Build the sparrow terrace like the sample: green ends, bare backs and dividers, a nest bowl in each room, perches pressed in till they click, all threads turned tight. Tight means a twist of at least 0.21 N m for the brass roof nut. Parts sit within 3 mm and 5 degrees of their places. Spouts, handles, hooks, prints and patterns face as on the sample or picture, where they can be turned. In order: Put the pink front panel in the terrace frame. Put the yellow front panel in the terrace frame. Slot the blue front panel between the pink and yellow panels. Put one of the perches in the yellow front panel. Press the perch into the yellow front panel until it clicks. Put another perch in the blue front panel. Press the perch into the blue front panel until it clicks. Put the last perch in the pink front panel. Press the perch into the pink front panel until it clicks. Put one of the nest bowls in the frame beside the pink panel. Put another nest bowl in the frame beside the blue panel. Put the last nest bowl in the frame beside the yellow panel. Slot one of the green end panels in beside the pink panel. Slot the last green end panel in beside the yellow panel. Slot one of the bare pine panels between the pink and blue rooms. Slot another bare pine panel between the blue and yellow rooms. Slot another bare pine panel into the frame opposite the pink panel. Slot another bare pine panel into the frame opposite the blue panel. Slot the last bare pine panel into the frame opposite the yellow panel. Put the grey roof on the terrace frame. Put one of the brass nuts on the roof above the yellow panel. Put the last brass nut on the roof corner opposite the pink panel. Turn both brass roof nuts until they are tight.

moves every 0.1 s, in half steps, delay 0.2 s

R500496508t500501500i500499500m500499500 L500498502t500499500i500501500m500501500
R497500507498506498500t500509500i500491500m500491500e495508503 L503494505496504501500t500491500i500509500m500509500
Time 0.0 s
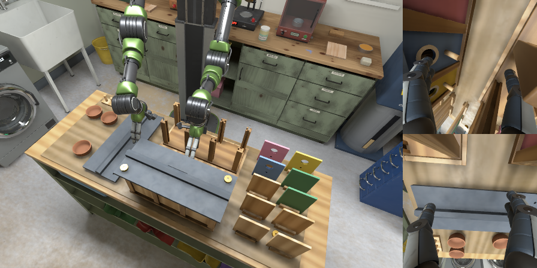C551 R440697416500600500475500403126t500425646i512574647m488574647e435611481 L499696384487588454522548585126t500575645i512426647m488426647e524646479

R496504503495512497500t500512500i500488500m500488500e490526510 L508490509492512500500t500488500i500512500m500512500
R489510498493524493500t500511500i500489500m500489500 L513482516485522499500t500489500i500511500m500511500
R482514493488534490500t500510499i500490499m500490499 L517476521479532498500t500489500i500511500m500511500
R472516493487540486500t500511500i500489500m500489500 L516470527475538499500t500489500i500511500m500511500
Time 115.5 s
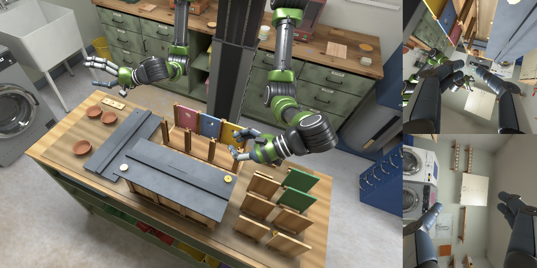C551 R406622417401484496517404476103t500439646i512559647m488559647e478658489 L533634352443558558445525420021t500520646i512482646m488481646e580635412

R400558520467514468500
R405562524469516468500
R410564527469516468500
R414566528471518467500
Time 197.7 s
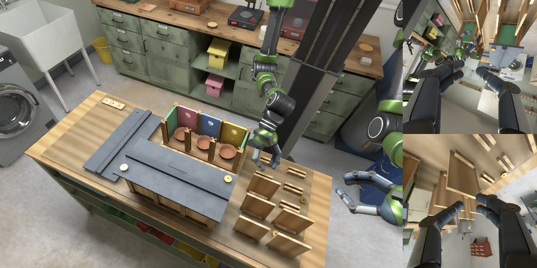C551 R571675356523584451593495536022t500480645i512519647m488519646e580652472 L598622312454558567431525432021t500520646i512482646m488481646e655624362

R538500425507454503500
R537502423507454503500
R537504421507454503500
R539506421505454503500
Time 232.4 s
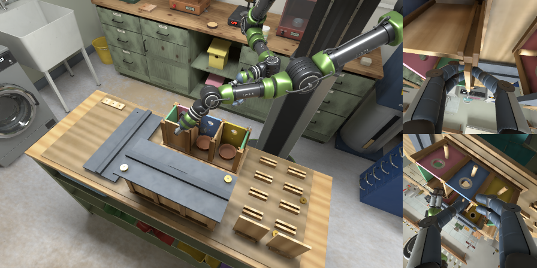C551 R541670439447571453581558495022t500480645i512519647m488519646e573633549 L483684408459585534452512413003t500511645i512490646m488491646e598616417

L504512501
hold
hold
hold
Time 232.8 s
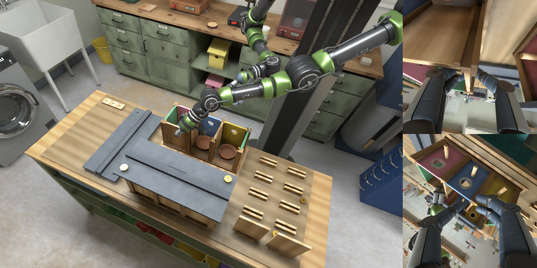C551 R541670439447571453581558495022t500480645i512519647m488519646e573633549 L483687408459585534452512413003t500510645i512491646m488491646e597614417

Lt500494498i500506498m500507498
Lt500501500i500501500m500501500
Lt500502500i500498500m500498500
Lt500503500i500497500m500497500
Lt500503500i500496500m500496500
Lt500507500i500493500m500492500
Lt500506500
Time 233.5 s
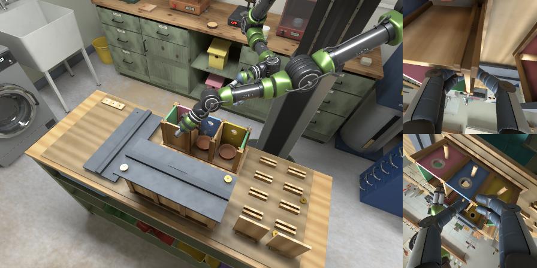C551 R541670439447571453581558495022t500480645i512519647m488519646e573633549 L483688408459585534452512413007t500513645i512489646m488489647e596614417

Li500495500
hold
hold
L502484500
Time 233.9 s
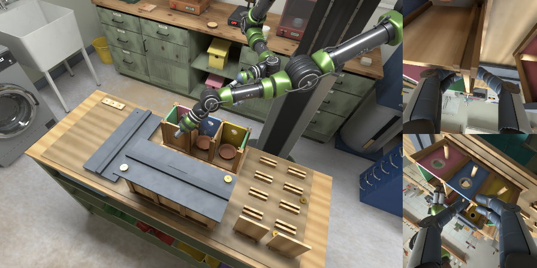C551 R541670439447571453581558495022t500480645i512519647m488519646e573633549 L483688408459585534452512413020t500519645i512482646m488482647e596614417

L502460500
L508436490500500498500
L523422475499500496500
L541424451496498493500
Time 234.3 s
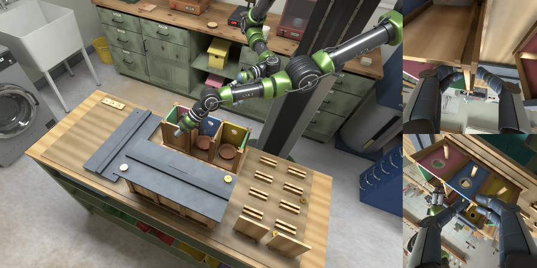C551 R541670439447571453582558495022t500480645i512519647m488519646e573633549 L483685407459585534452512413021t500520645i512481646m488481647e597615417

L560442426494498489500
L573458409493496487500
L580468400493496485500
L581474398493498485500
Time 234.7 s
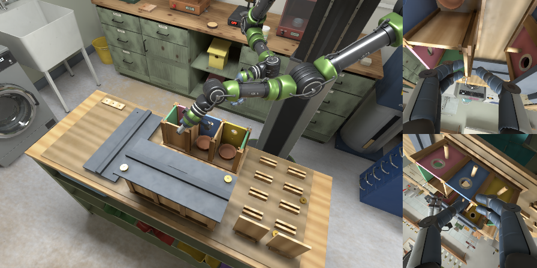C551 R541670439447571453581558495022t500480645i512519647m488519646e573633549 L488673400462587531454512412021t500520645i512481646m488481647e603621415

L581476398493498485500
L581478398493500487500
L582478400493500487500
L579478398495502487500
